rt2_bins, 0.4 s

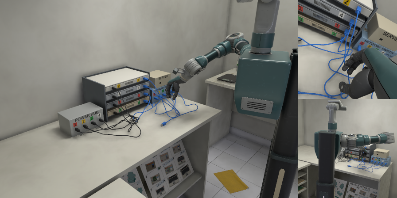R 485 -225 125, 8 17 -98, 89 -46 -1, 24, tips 15 27 124, 24 67 125, 6 66 125, -10 40 66, -21 39 59. Base. Camera 18 971 639, 42 -82 -38, -89 -45 -1

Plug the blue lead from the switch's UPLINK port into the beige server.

0 120 181 100 128 127 182 191 128 128 128 128 128 128 128 128 128 128 128 128 128 128 128 128 128 128
